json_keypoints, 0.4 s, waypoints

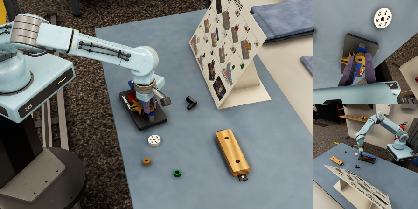R 648 75 77, 0 1 -100, -1 -100 -1, 23. Camera 1344 -786 1064, -46 60 -66, 83 56 -7
{"arm": {"points": [648.0, 74.1, 197.4, 647.7, 96.2, 77.6, 647.5, 53.3, 77.3]}}

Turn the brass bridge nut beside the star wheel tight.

{"arm": {"points": [640.3, 76.2, 196.4, 645.2, 85.4, 76.4, 633.8, 69.0, 76.4]}}
